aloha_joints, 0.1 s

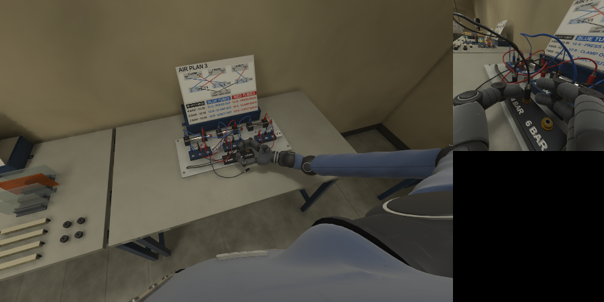R joints 28 66 -79 103 18 22 139, 664 -248 53, 57 81 -14, 82 -57 5, 24, tips 0 -24 159, 15 22 160, -15 23 160. Torso joints 885. Base. Head -16 53. Camera 125 -30 830, 57 -17 -80, -28 -96 0
[0.493, 1.152, -1.372, 1.806, 0.317, 0.392, 2.418, 0.16, 0.000, -0.024, 0.159, 0.015, 0.022, 0.160, -0.015, 0.023, 0.160, 0.885, 0.000, 0.000, 0.000, -0.287, 0.929]

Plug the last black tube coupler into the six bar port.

[0.489, 1.157, -1.372, 1.807, 0.320, 0.396, 2.418, 0.16, 0.000, -0.024, 0.159, 0.015, 0.023, 0.160, -0.015, 0.023, 0.160, 0.885, 0.000, 0.000, 0.000, -0.286, 0.929]
